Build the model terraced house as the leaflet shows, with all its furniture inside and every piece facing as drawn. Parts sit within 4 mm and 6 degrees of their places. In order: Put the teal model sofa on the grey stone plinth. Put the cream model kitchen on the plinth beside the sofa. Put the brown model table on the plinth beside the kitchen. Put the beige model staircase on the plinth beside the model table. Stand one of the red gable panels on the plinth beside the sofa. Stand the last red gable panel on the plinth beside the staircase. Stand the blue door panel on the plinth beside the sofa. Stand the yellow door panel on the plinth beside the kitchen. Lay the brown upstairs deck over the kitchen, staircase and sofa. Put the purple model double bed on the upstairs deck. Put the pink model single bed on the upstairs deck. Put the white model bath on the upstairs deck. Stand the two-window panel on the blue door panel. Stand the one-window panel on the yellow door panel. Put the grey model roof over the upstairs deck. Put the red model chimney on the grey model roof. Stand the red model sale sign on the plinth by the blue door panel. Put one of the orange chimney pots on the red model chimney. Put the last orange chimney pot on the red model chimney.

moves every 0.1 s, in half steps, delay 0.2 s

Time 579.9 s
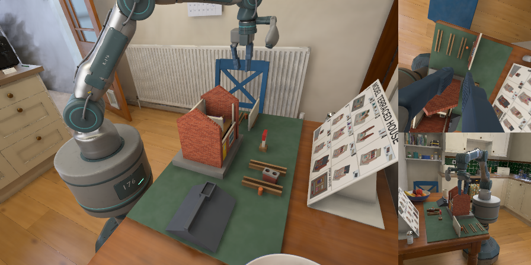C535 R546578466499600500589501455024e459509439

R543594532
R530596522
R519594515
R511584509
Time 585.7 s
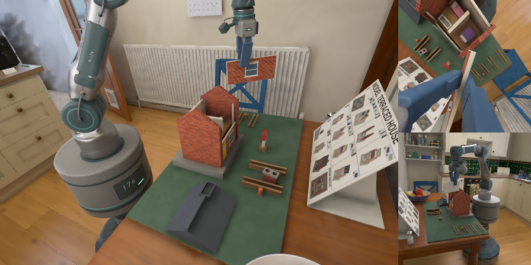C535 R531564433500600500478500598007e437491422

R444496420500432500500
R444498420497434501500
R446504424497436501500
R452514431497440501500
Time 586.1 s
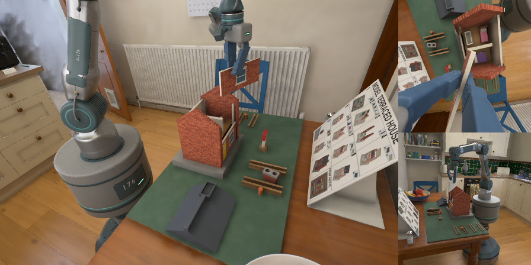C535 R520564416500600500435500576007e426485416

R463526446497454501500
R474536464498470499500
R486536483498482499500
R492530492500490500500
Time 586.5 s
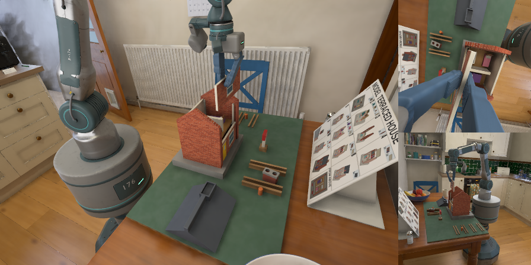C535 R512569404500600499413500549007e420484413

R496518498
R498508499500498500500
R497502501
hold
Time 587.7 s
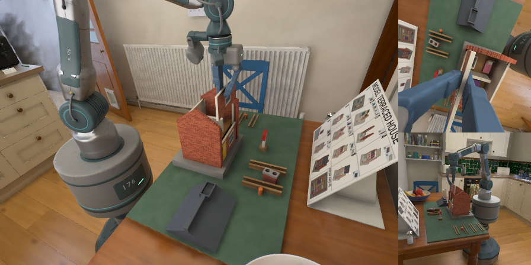C535 R512575404500600499411500545007e421484413

R497506501
R496506498
R496506498
R496506498
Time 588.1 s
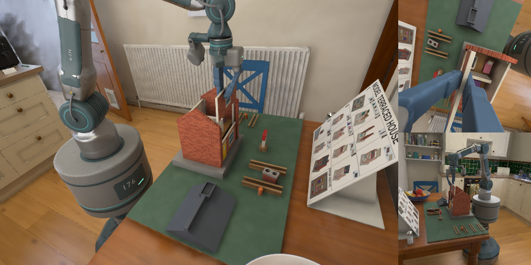C535 R512577404499600499411500545007e422484413

R497506501
hold
hold
hold
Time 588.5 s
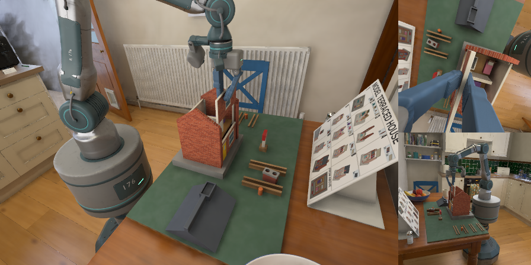C535 R512578404499600499411500545007e423484413

R496500498
R496506498
R498514499
R498522499
R497534501
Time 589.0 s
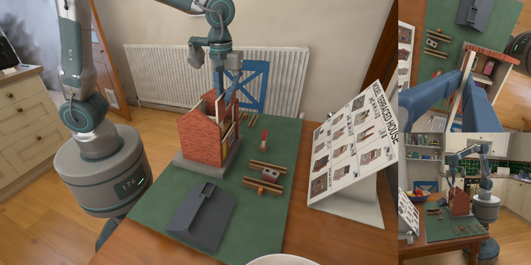C535 R512580404499600499411500545007e423485413

R496544500
R497554501
R498558499
R498554499
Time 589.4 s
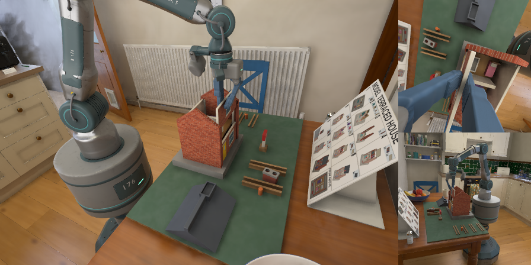C535 R512588404499600499411499545007e426486413

R496544498
R496532500
R496520500
R498510499
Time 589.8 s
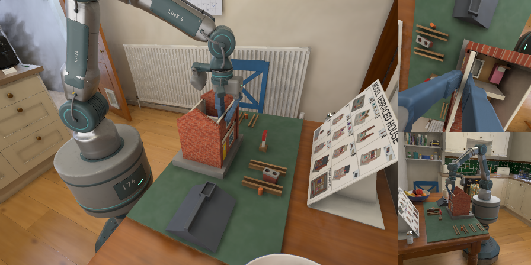C535 R512599404499600499411499545007e431488412

R498506499
hold
hold
hold
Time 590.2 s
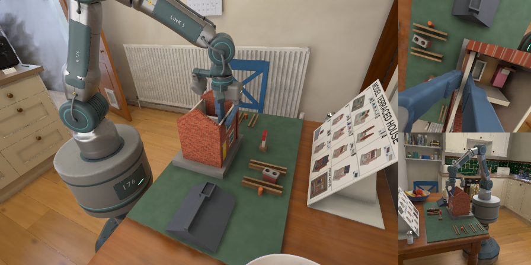C535 R512602404499600499411500545007e432488412

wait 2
R497498501500500500514
R497498501500500500509
hold
R496498498
R496492498
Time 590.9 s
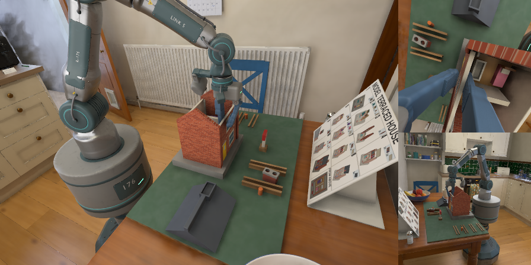C535 R512602404499600499411500545021e432488412

R496482500
R496468500
R496452500
R497434497
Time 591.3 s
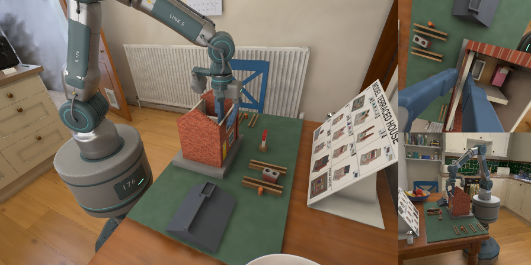C535 R512599404499600499411499545016e430487412

R494420493
R485420476
R472430450
R461448426
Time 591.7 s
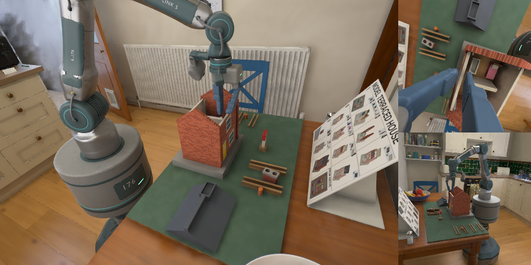C535 R511584402499600499411500545016e423485412

R454472412500500500500
R452494406500500500533
R452510406
R455524410
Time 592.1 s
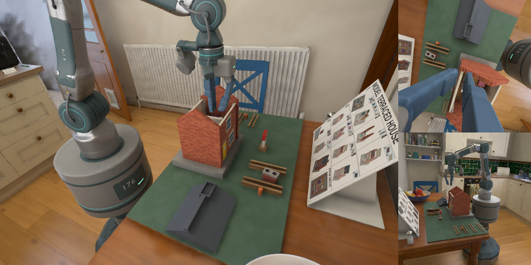C535 R502578384500600500411500545016e416483409

R457540415
R460556423
R466572434498500499500
R473584448
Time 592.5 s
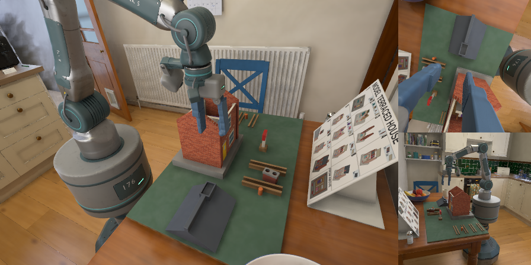C535 R494586366499600500411499545049e415483404

R478592462
R484592473
R490586483
R493576490
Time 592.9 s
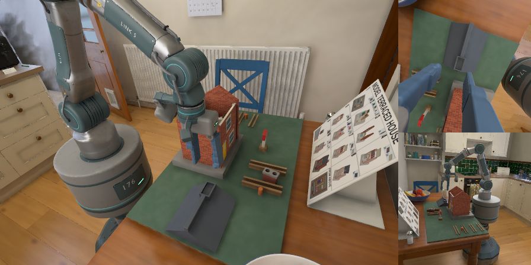C535 R489604357500600500411500545049e422486397

R495564496
R496548500
R497534501
R497522501
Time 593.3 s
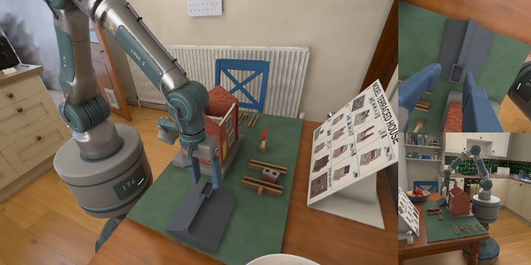C535 R489619356500600500411500545049e429490392

R500512500
R500504500
hold
R497498501
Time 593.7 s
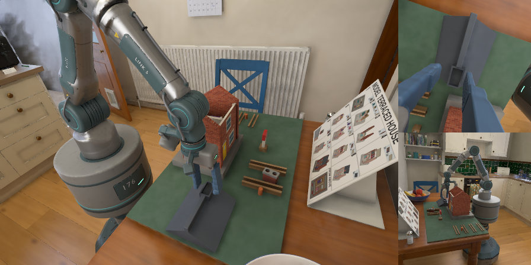C535 R489622355500600499411500545049e431491391

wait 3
R497502501
R497508501
R499518502
R499526502
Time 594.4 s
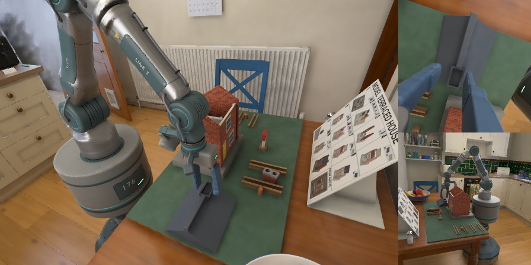C535 R488623356500600499411500545049e431491391

R500530500
R500530500
R500522500
R500512500
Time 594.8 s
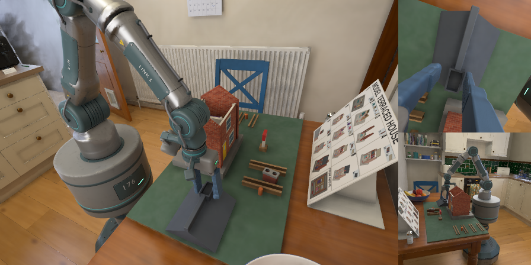C535 R489629355500600499411500545049e435494389

hold
hold
R497498501500500500475
hold
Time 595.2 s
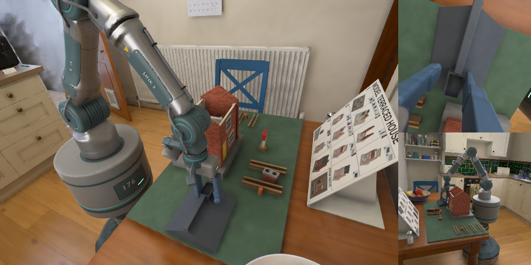C535 R489632355500600499411500545049e436495388

hold
hold
hold
hold
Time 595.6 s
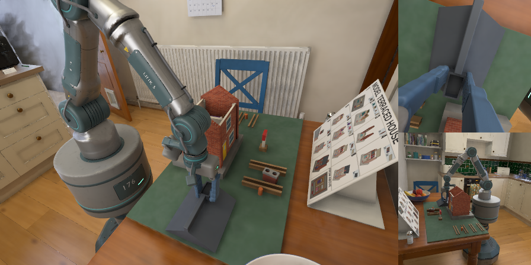C535 R489632355500600499411500545033e436495388

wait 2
R499486502
R499470502
R500442500
R498418499
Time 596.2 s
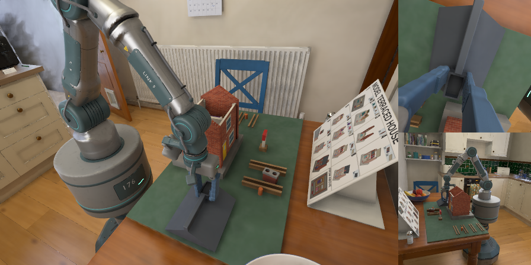C535 R489629356500600500411500545033e435494389

R498398499
R497390501498502499500
R499392502498518499500
R501400503500538500500
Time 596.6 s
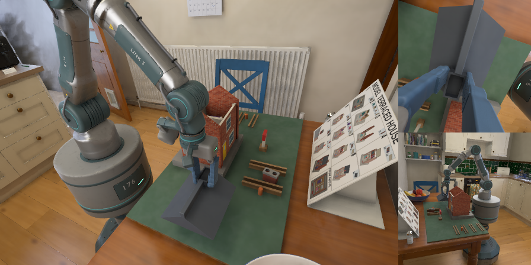C535 R489610355500600499411500545033e424487395

R500416504500554500500
R499430506500562500500
R500436511500566500500
R503436512501566498500
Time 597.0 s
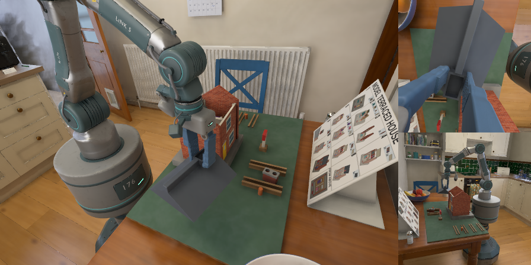C535 R489592356499600499433500574033e417484400

R503438517500566500500
R502440521500566500500
R503442523498568499500
R505444528498568499500
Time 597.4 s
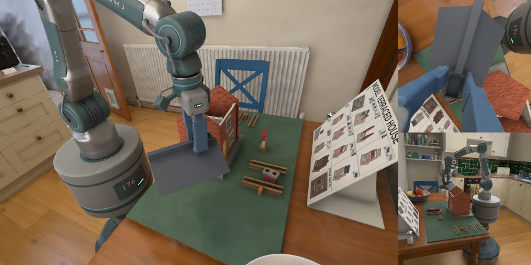C535 R490580360499600500477500597033e412482403

R507446534500566500500
R507450538500566500500
R507454543500566500500
R508458547500566500500
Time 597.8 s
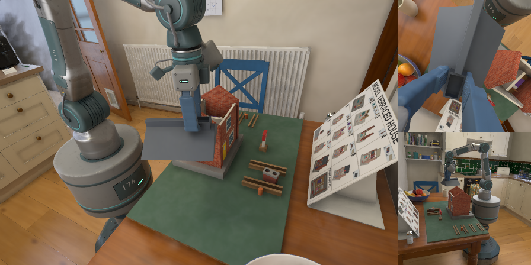C535 R491569366499600499527501596033e409481407

R509464550503566499500
R510468552503568499500
R509474554500568500500
R510480557499566502500
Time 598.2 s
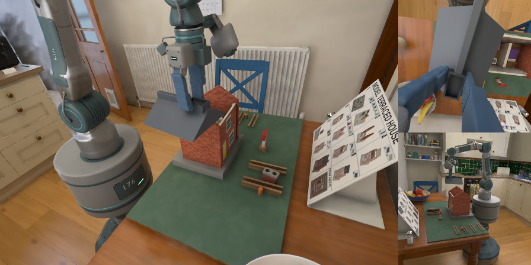C535 R493562377500600500570500572033e406480410

R512484558502566501500
R512486558502566501500
R511490560502566501500
R510494561502568501500
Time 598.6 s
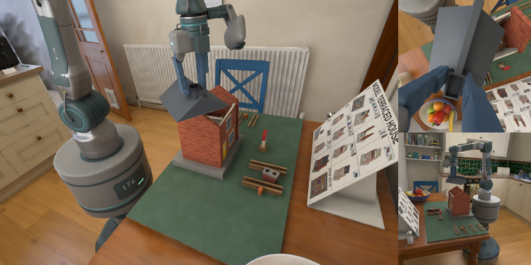C535 R496559389499600500595501530033e406480412

R511496560503568499500
R512500558500564500500
R508508552502556501500
R507518543502546501500
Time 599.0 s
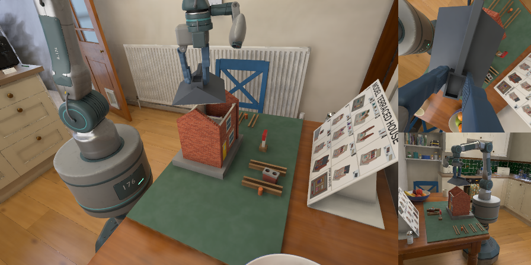C535 R499559401499600500598501481033e406480414

R502524525503532499500
R500526511502518501500
R497518501502508501500
R498508499
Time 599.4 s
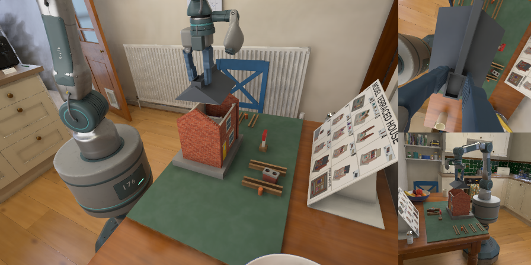C535 R500564407499600500590501457033e408481415

R496500500
R496496500501500498500
hold
hold
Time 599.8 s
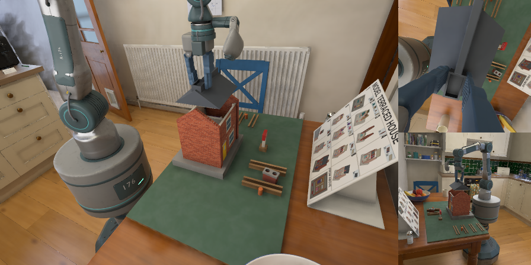C535 R500566408499600500590501456033e408481415

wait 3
R497496501497502501500
R499496502495502502500
R499500502495500502500
R498502499
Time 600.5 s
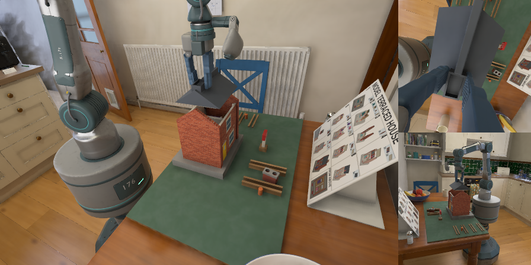C535 R500566408499600499589501455033e409481415

R496504498
R496504500
R498502504
R500498504
